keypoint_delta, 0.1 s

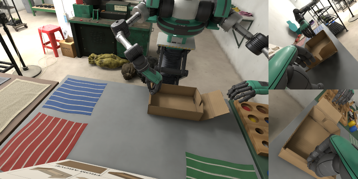R 113 479 571, -1 100 -1, 99 1 -15, 0, tips 15 40 124, 21 49 125, 4 45 123, -12 47 122, -27 49 109. L 501 457 510, -42 91 6, 89 42 -14, 55, tips 15 -12 124, 21 -82 125, 4 -82 125, -12 -82 122, -28 -84 109. Base. Camera 1357, 3 65 76, 100 -5 0

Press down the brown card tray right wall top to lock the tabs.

R501493500499500502499500502t500491502i500512502m499517506r498514503l495513502 L499500499501501500501501500t500499500i500500500m500500500r500500500l500500500 B500500500
